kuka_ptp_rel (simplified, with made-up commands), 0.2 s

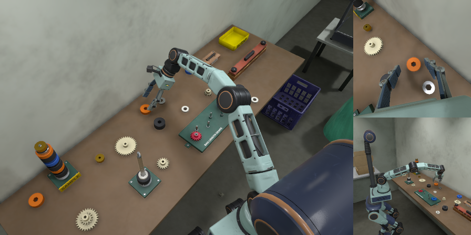R joints 20 64 31 46 6 69 -84, 737 47 76, 14 53 -84, 97 -25 0, 78. Torso joints 262. Base. Camera -35 397 1071, 49 -33 -80, -55 -84 1

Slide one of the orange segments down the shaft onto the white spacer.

PTP_REL {A1 -0.67, A2 1.45, A3 -0.18, A4 -0.54, A5 -0.17, A6 -0.99, A7 -0.18}
